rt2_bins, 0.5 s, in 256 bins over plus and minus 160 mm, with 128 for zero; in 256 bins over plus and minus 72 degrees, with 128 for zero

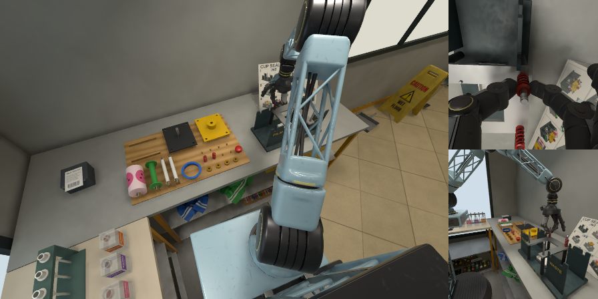R 724 -383 190, 3 0 -100, 100 8 3, 13, tips 0 -19 175, 30 95 176, 0 17 177, -30 99 175. Base. Head -19 53. Camera 10 179 888, 57 -20 -80, -33 -94 0

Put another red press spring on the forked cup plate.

0 128 129 124 127 129 128 255 128 120 131 128 128 128 128 138 133 128 128 128 128 128 128 128 128
